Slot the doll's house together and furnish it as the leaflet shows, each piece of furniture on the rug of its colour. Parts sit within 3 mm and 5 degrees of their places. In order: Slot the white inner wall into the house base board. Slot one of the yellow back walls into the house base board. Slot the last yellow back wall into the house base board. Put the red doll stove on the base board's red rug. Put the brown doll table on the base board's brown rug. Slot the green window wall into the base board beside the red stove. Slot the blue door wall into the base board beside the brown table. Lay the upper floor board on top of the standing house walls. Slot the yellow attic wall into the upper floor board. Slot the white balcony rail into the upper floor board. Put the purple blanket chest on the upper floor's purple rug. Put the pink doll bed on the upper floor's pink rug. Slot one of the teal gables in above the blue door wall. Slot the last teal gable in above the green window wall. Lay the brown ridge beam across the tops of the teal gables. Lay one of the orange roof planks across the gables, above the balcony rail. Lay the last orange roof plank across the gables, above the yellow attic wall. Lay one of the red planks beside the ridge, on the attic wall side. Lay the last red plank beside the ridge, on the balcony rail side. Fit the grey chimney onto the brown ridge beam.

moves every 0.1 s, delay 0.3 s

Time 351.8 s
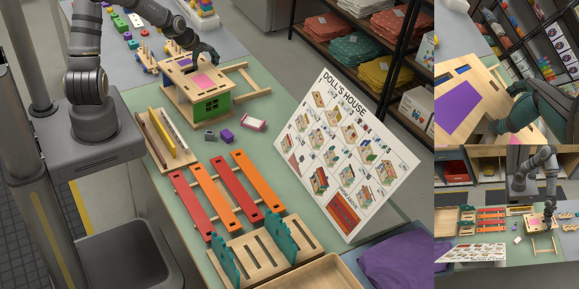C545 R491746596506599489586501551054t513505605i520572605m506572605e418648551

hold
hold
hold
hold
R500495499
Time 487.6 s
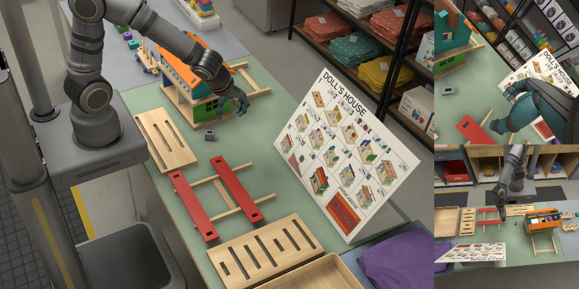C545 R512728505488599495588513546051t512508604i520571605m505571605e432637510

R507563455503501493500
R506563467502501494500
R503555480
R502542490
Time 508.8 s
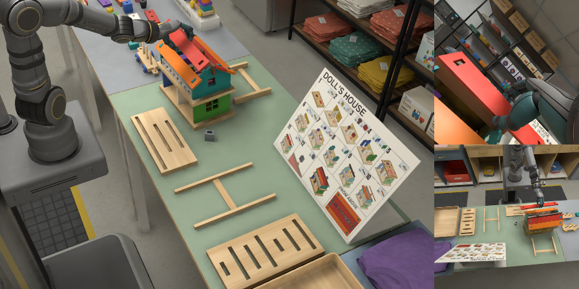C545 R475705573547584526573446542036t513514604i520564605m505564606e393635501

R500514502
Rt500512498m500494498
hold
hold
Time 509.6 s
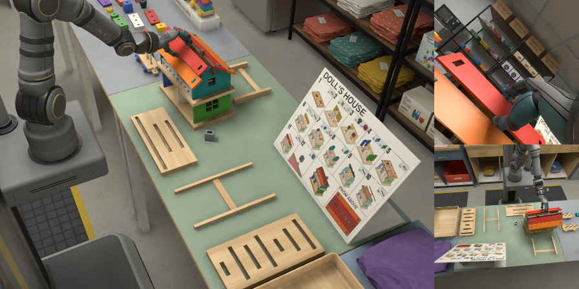C545 R473717581549582529571443542036t512514604i520563605m506564605e396638512

hold
hold
R503502500
R504504500500500499500
R504504500
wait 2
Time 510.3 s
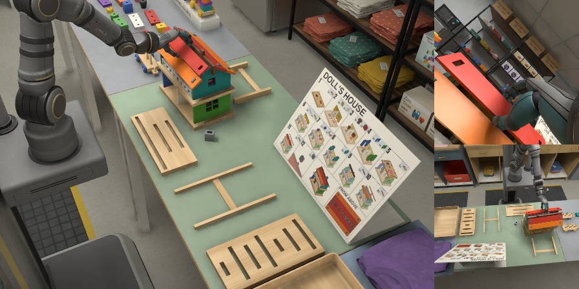C545 R474717580549582529571443542036t512514604i520563605m506564605e396638512

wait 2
R501501500
R501501500500501501500
hold
R501501500
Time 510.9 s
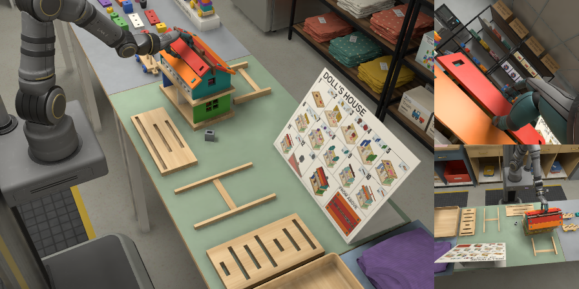C545 R474718581550582529570442542036t512514604i520563605m506564605e397639514

R502501500
hold
R502500500
hold
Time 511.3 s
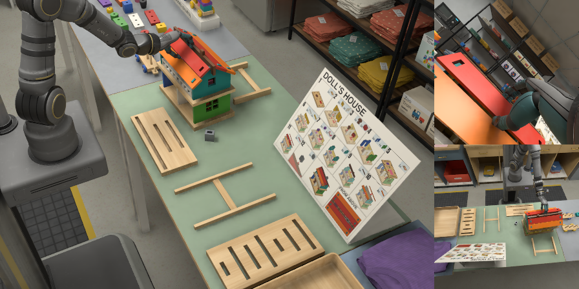C545 R475718581549582528571443541036t512514604i520563605m506564605e397639514

hold
Rt500506499i500498499m500497499
Rt500501500i500501500m500500501
Rt500499500m500501500
Rt500498500i500502500m500502500
Rt500498500i500502500m500502499
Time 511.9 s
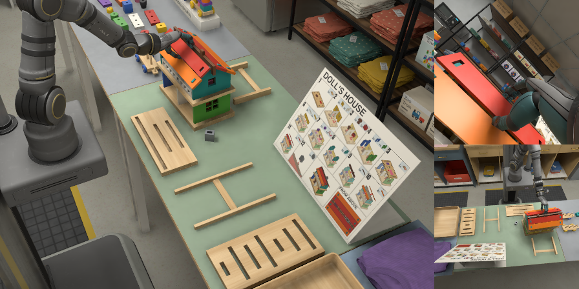C545 R475719581549582528571443541037t512514604i520564605m506564605e397639514

Rt500497500i500503500m500503500
Rt500495500i500504500m500504500
Rt500494500
Ri500503500
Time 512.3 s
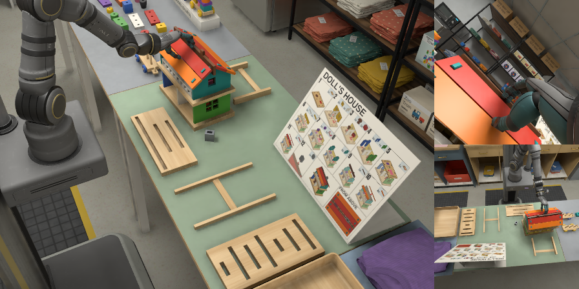C545 R475719581549582528571443541040t512513604i520566605m506566605e397639514

Rt500499500i499503500m500503500
Rt500501500
Ri500503500m499502500
Ri500503500m499502500
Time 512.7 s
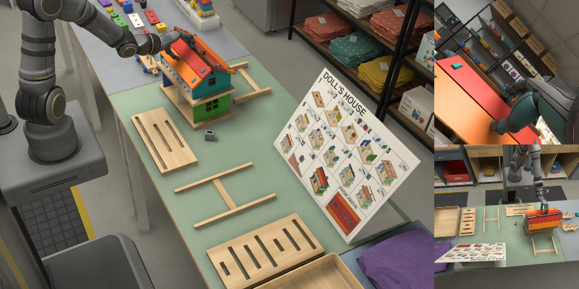C545 R475719581549582528571443541048t512508604i520569605m505570605e397639514

hold
Ri500503500
hold
R501498500i501504500
R499490498
R497477497500499500500m501500500
R499461497498497501500i500501500
R504451500495494502500t500503500i500497500m500497500
R514462503488487505500t500506500i500495500m500495500
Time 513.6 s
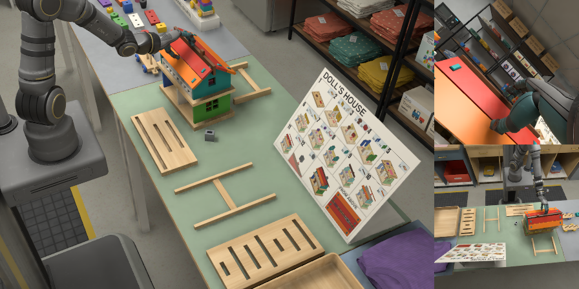C545 R475717581549582528571443541050t512508604i520571605m505571605e397639514

R522480506483481507500i500495500m500495500
R522495503483481507500t500505500i500495500m500495500
R517502498487486506500t501500500i500499500m500499500
R512504494491491505500t500504500i500498500m500498500
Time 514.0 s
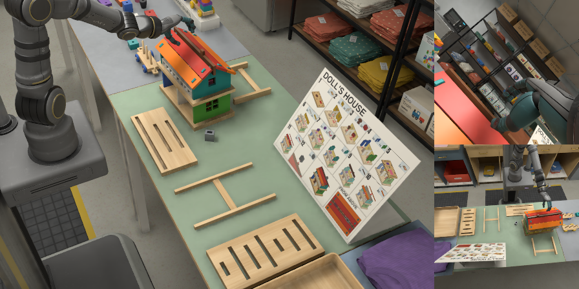C545 R477704582543587526567451555042t512513604i520568605m505567605e395636504

R509503494493493504500t500501500i500498500
R509503495494494504500t500502500
R509502495494494504500t500506499i499496499m500496499
R509502495494493503500t500499500i500499500m500499500
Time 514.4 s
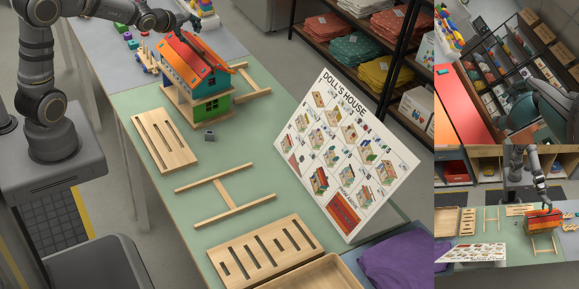C545 R481705581534592519561463570036t513516604i520565605m505564605e399637504

R508501495495493503500t500499500
R513502486492489506500
R519501474488483510500m500501500
R525497457486477513500
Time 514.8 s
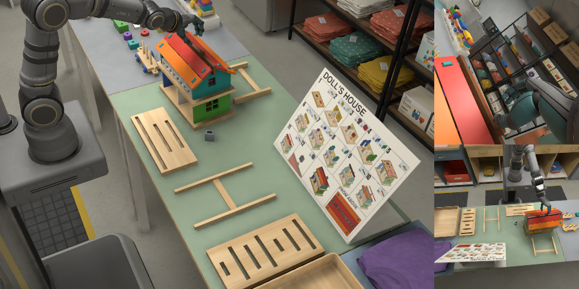C545 R484706579530594515557470576033t513517604i520563605m505562605e405638501

R527491442487474514500
R524484430490474513500
R520479424493476512500
R514487426495480510500
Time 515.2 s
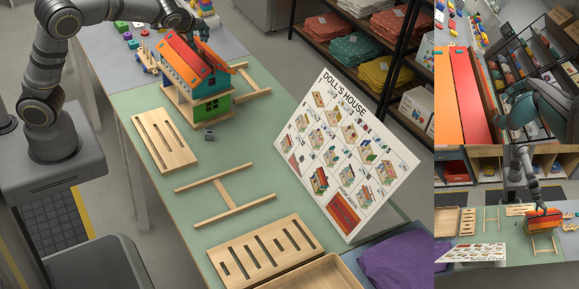C545 R489706570518598507545486588035t513516604i520564605m505563605e412640497

R511504434496484508500
R507529451497489506500
R504553471
R502570487499497502500
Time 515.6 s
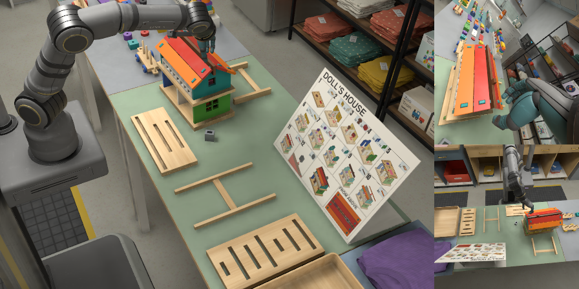C545 R495702545503600501520498598035t513516604i520564605m505563605e421644486

R500580495
R500582499
R499583500
R499581500
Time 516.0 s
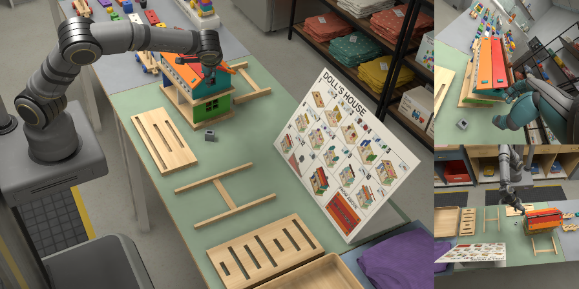C545 R496721537500600500514500599035t513516604i520564605m505563605e427649482

R499577501
R500566500
R500552500
R500535500
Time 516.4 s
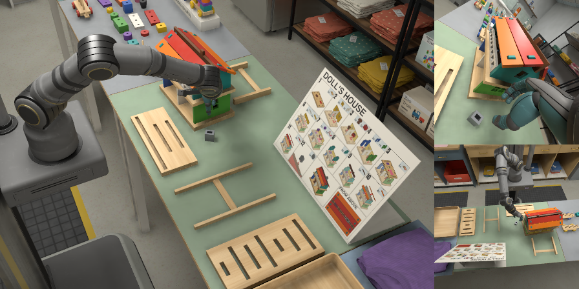C545 R496748537500600500514500599035t513516604i520564605m505563605e437659479

R499519500
hold
hold
hold
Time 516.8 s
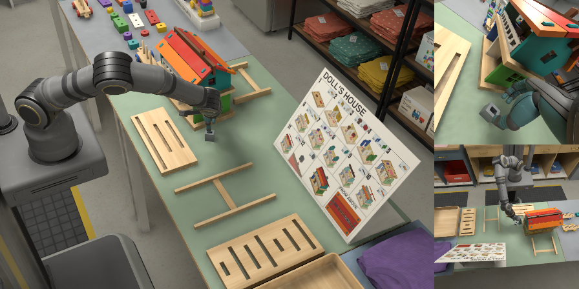C545 R496761537500600500514500599035t513516604i520564605m505563605e442667479

hold
hold
hold
R500499501
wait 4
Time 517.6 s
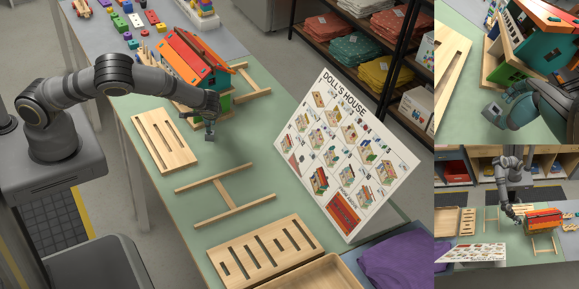C545 R496762537500600500514500599035t513516604i520564605m505563605e442667478

R500507500
R500514499500501500500
R500520499
R500520499
R500514499500501500500
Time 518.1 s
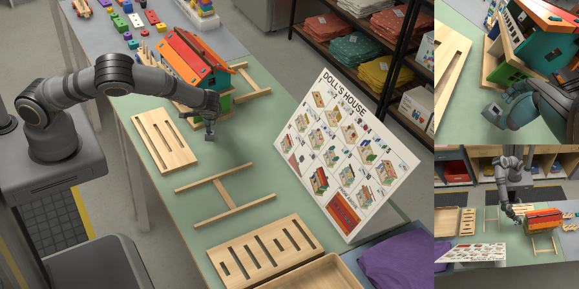C545 R496764538500600500514500599035t513516604i520564605m505563605e443668478

hold
R500502500
Rt500502500i500497500m500498500
Rt500504500i500495500m500495500
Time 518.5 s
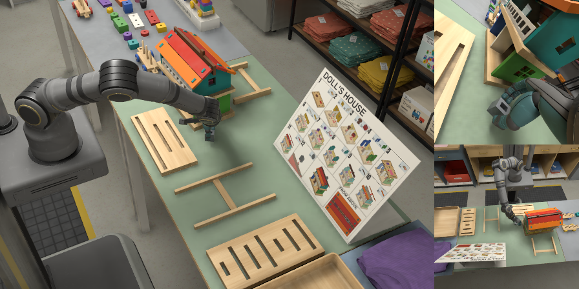C545 R496769537500600500515500599035t513516604i520564605m505563605e445671478

R500500500t500504500i500495500
Rt500504500i500495500m500495500
Rt500503500i500495500m500495500
Rt500503500i500495500m500495500
Rt500504500i500495500m500495500
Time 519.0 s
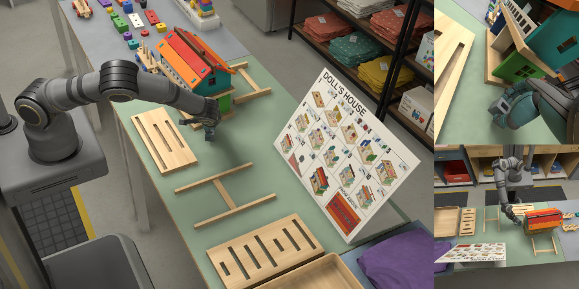C545 R496769537500600500516500599027t513519604i520559605m505559605e445672478

Ri500495500m500495500
Rt500501500i500499500m500499500
Rt500505499i499498499m500499499
Rt501509497i499497498m500497498
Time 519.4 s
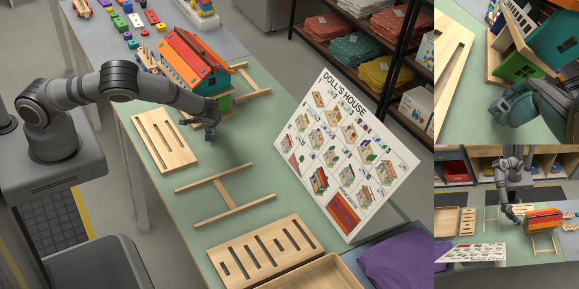C545 R496769537500600500516500599019t513521605i520554606m505554605e445672478

Rt501510497
Rt501510498i499495499m500495499
hold
Rm499495498
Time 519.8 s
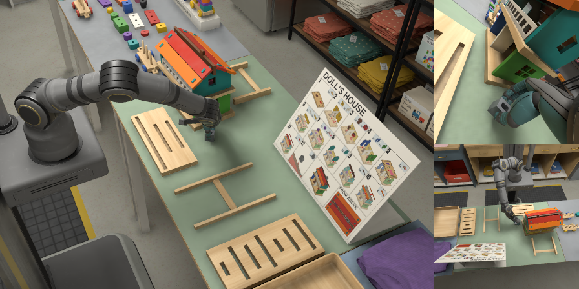C545 R496769537500600500516500599018t513523604i520553605m506553605e445672478

hold
hold
R500489500
R500476500
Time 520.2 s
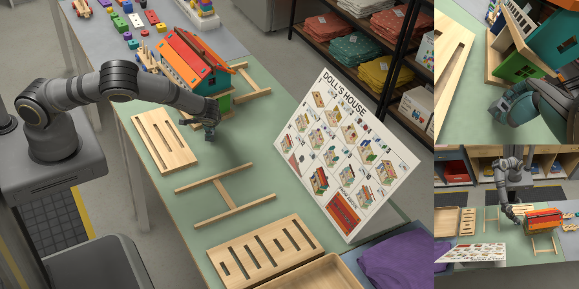C545 R496769537500600500516500599018t513523604i520553605m505553605e445672478

R500459500
R499445501500501500500
R499432503500502500500
R499425505500504500500
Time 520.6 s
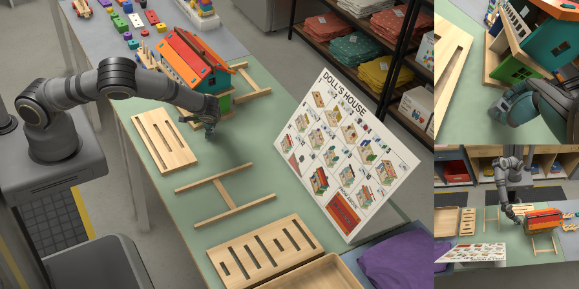C545 R496765537500600500516500599018t513522604i520553605m505553605e444670478

R499421508500506501500
R498420512501509501500
R497421518501513500500
R496424525501517500500
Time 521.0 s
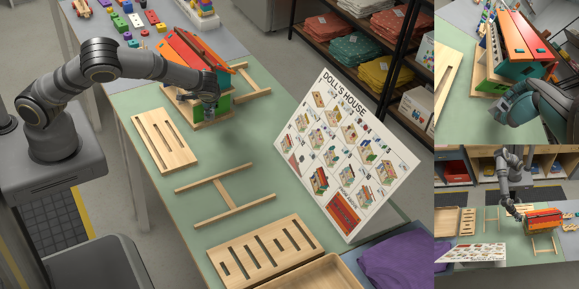C545 R495740539500600500519500598018t513522604i520553605m505553605e433655481

R494431534500524500500
R493441542500530500500
R493454549501534500500t500510498m500496499
R492466551501536500500
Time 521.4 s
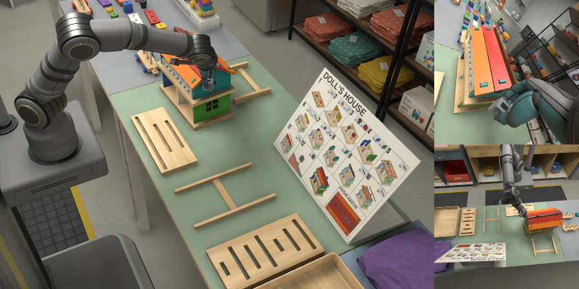C545 R494716546500600500536500593018t513522604i520553605m505553605e421644487

R493477550502536499500
R493484547502533499500
R495494537502527499500
R496502527501519499500
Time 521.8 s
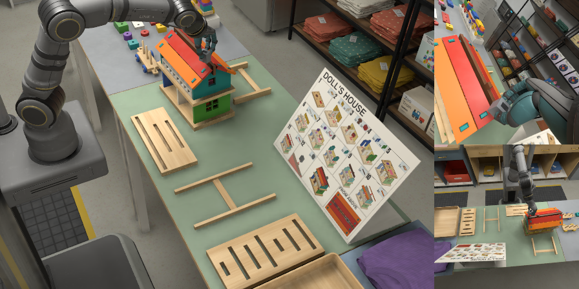C545 R492703561500600500569500573018t512523605i520553605m505553605e412640498

R499505515501512499500
hold
hold
hold
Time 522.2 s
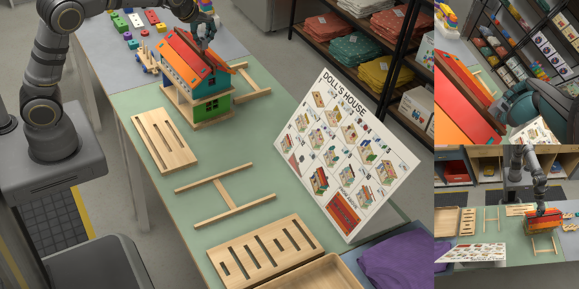C545 R490702572501600501585499553018t512523605i520553605m505553605e411640504

hold
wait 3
R500500499
hold
hold
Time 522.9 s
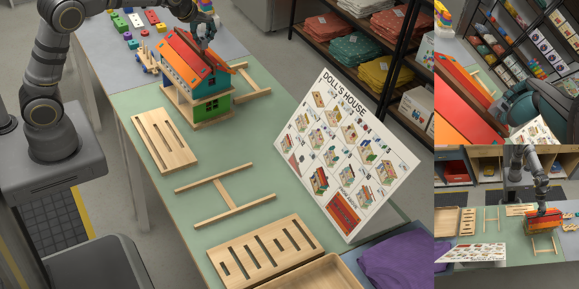C545 R490703572502600501586498551018t512523605i520553605m505553605e411640505

hold
R501501499
R501503499500500501500
R501506499
R500507500501501502500
R500506500
R500505500
hold
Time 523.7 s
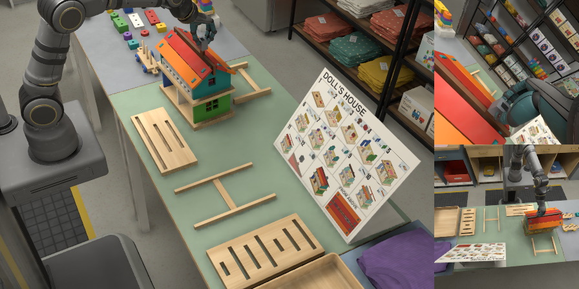C545 R490704572501600501586499551018t512523605i520553605m505553605e412641505

R501503499
R501503499
R501503499
R500503500
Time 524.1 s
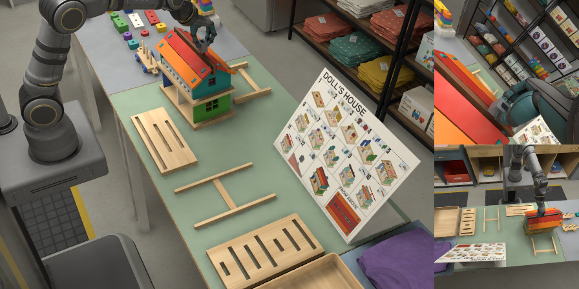C545 R490706572500600502586499551018t512523605i520553605m505553605e412641505

R500504500
R500505500
R501505499
R501506499
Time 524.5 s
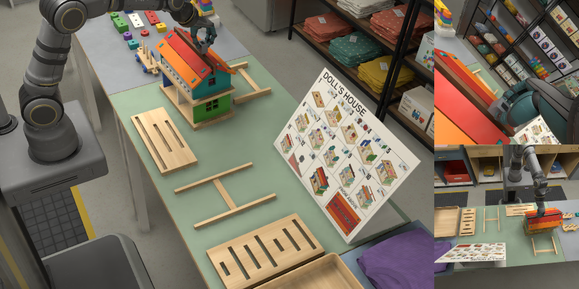C545 R490707572500600502586499551018t512523605i520553605m505553606e412641505

R501506499
R500506499
hold
hold
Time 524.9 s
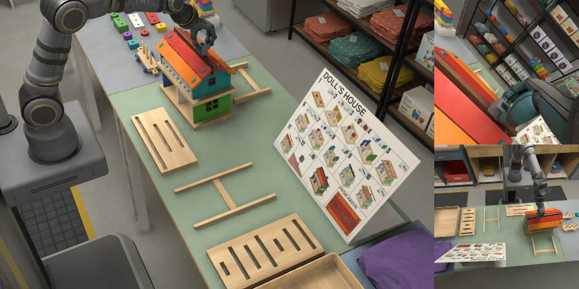C545 R490708572500600502586499551018t512523605i520553605m505553606e413641505

hold
Rt500507498i500496499m500496498
Rt500502500i500499500m500499500
Rt500499500i500501500m500501500
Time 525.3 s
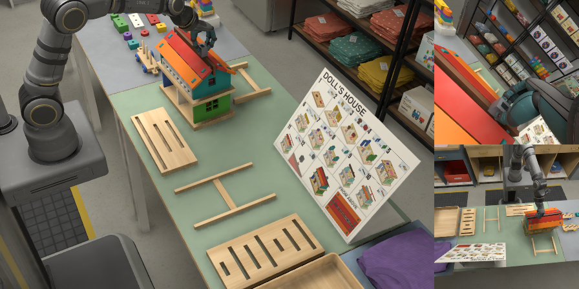C545 R490710572500600502586499551018t512523605i520553606m505553605e413641505

Rt500499500i500502500m500502500
Rt500498500i500502500m500502500
R501500500t500498500i500502500m500502500
Rt500495500i500506500m500506500
Rt500497500m500505500
Ri500504500
hold
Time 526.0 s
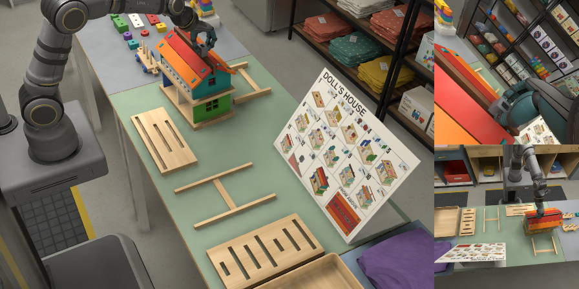C545 R490710572500600502586499551023t512520605i520556606m505556606e413641506

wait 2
R500490499
R499480499
R495468495
R489460491t501499500i500501500m500502500
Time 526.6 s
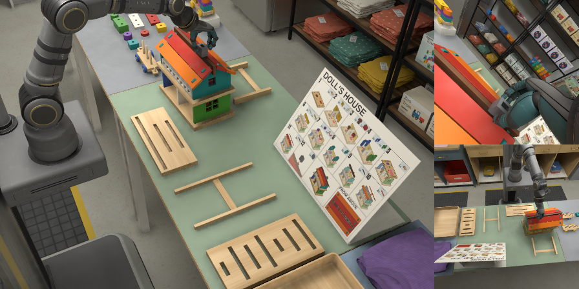C545 R490710572500600502586499551030t512518605i520561606m505561606e413641506

R482456485t501493500i500507500m500507500
R477457481t500490500i500509500m500510500
R477464481
R481473484
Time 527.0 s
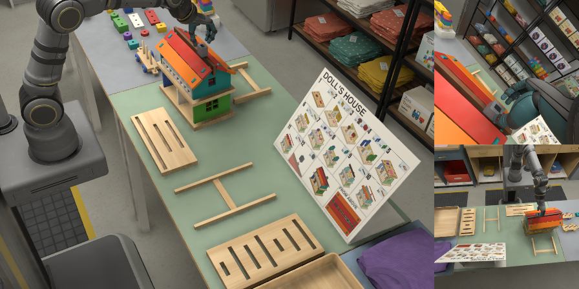C545 R489702571500600502586499551031t512518605i520561606m505561606e410640504

R489483491
R495492495
hold
hold
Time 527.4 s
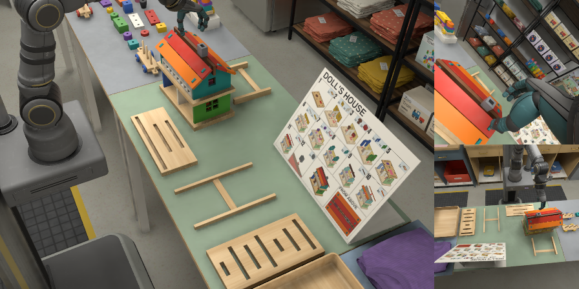C545 R481689565500600502586499551049t512508605i520570606m505571606e399636499

hold
hold
hold
hold
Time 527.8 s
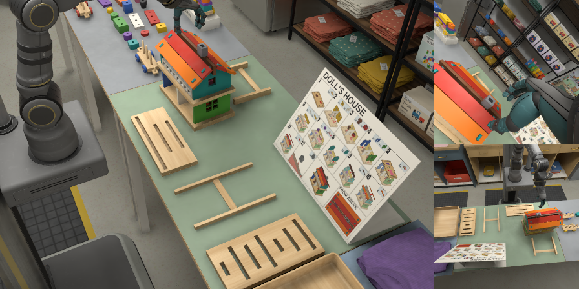C545 R480687564500600502586499551050t512508605i520570606m505571606e398636499

hold
hold
hold
hold
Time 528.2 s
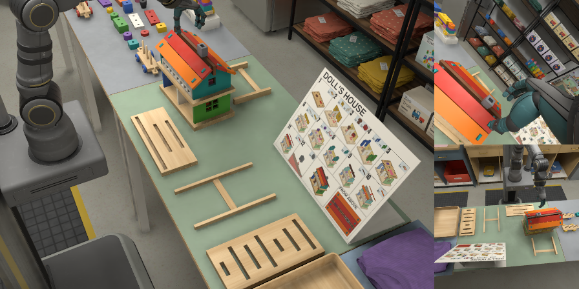C545 R480687564500600502586499551050t512508605i520570606m505571606e398636499

hold
hold
hold
hold
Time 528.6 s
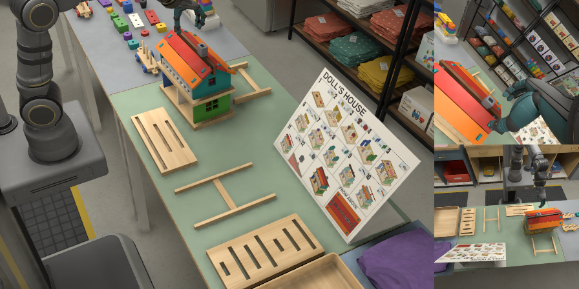C545 R480687564500600502586499551050t512508605i520570606m505571606e398636499

done
